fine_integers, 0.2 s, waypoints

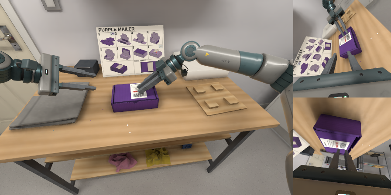R 593 -56 101, 3 77 -64, -100 1 -4, 20. L 592 144 163, 38 -75 -53, -81 1 -59, 45. Base. Camera 138 -12 464, 73 -12 -67, -16 -99 0
59333,-5633,10058,-16950,16870,7521,2012,59199,14427,16336,15534,-21082,14211,4477,0,0,0

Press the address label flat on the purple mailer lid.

60009,-11601,13484,-16962,16872,7535,4587,59173,14356,16353,15530,-21086,14215,7330,-1,-1,0
